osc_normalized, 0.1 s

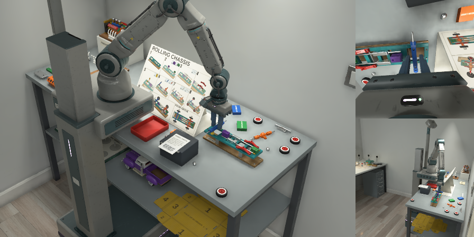R 269 -404 83, 0 0 -100, 3 100 0, 24. Base. Camera -931 -1278 1134, 61 56 -57, 68 -74 0

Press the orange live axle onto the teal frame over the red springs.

[0.059, -0.049, 0.048, 0.001, 0.001, -0.028, 0.57, 0.000, 0.000, 0.000]
